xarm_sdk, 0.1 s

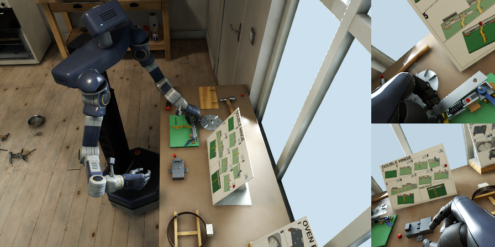R 386 -369 1040, -7 82 -57, 100 8 0, 9, tips 15 30 124, 15 64 125, 6 43 74, -10 41 66, -21 40 59. L 445 103 919, 0 0 -100, -90 -43 0, 15, tips 16 -31 124, 24 -62 125, 6 -61 125, -10 -43 56, -22 -42 51. Base. Camera 807 -908 2077, -25 63 -74, 93 37 0
right.set_servo_cartesian([385.8, -369.1, 1039.7, 180.0, -55.1, 94.8])
right.set_gripper_position(80)
right.move_thumb(14.8, 29.7, 124.2)
right.move_index(15.1, 64.0, 125.2)
right.move_middle(6.2, 43.4, 74.3)
right.move_ring(-9.8, 40.6, 66.2)
right.move_little(-21.1, 39.6, 59.5)
left.set_servo_cartesian([445.2, 102.5, 919.3, 180.0, 0.0, -64.6])
left.set_gripper_position(133)
left.move_thumb(15.6, -31.2, 124.1)
left.move_index(23.6, -61.9, 125.2)
left.move_middle(6.3, -60.6, 125.4)
left.move_ring(-10.0, -43.0, 55.7)
left.move_little(-21.8, -41.6, 51.1)
base.move(0.0, 0.0, 0.0)

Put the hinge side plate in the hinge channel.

right.set_servo_cartesian([385.9, -368.8, 1039.7, 180.0, -55.1, 94.8])
right.set_gripper_position(79)
right.move_thumb(14.8, 29.5, 124.2)
right.move_index(14.8, 63.7, 125.1)
right.move_middle(6.1, 43.5, 74.5)
right.move_little(-21.7, 39.6, 59.0)
left.set_servo_cartesian([444.8, 102.2, 906.9, 179.9, -0.2, -64.7])
left.set_gripper_position(4)
left.move_thumb(16.5, -46.3, 119.2)
left.move_index(22.7, -56.2, 123.5)
left.move_middle(6.3, -52.7, 122.2)
left.move_ring(-10.1, -43.3, 55.6)
left.move_little(-21.4, -41.5, 51.0)
base.move(0.0, 0.1, 0.0)
